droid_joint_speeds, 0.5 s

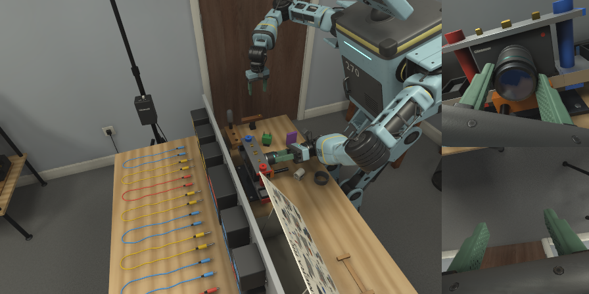R joints 123 64 -123 114 -94 68 -45, 425 -344 124, 0 0 -100, 100 7 0, 69. L joints 91 26 -129 107 -33 -98 -82, 522 138 114, 100 0 1, 0 -88 -47, 51. Torso joints 452. Base. Camera 857 885 937, -12 -73 -68, -97 24 -9

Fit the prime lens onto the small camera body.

[-0.01, 0.00, 0.00, 0.00, 0.00, 0.00, 0.00, 0.37, 0.02, -0.02, -0.03, 0.00, 0.02, -0.01, -1.86, 0.56, 0.001, 0.000, 0.000, 0.000]
